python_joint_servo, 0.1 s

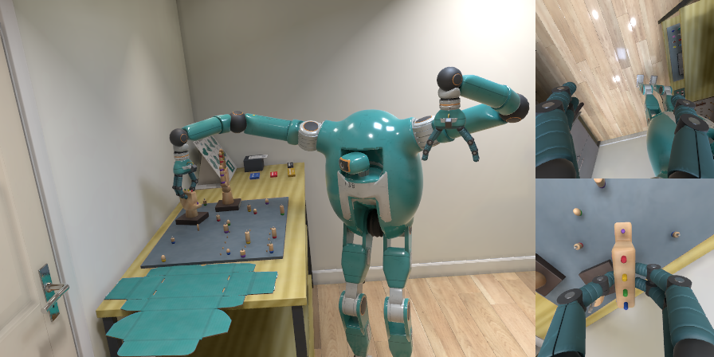R joints 75 104 -74 69 107 -87 -1, 371 -661 1022, -1 -1 -100, 96 -27 -1, 20, tips 0 -19 145, 12 18 146, -12 18 146. L joints 95 92 -50 107 -65 112 -45, 368 348 1177, 0 0 -100, 0 -100 0, 126, tips 0 75 145, 12 -74 147, -12 -74 147. Torso joints 476. Base. Camera 1920 511 1560, -86 -44 -26, -43 90 -11
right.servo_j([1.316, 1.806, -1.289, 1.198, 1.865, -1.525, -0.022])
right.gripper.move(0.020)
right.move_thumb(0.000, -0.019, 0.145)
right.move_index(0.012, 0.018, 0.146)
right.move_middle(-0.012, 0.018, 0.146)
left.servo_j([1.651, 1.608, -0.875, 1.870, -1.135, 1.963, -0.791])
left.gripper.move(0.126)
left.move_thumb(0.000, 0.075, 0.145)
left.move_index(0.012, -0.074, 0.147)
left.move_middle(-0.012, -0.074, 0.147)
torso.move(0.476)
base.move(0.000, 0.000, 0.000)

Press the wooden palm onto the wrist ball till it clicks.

right.servo_j([1.313, 1.826, -1.273, 1.188, 1.865, -1.542, -0.220])
right.gripper.move(0.005)
right.move_thumb(0.000, 0.000, 0.137)
right.move_index(0.012, 0.003, 0.140)
right.move_middle(-0.012, 0.002, 0.141)
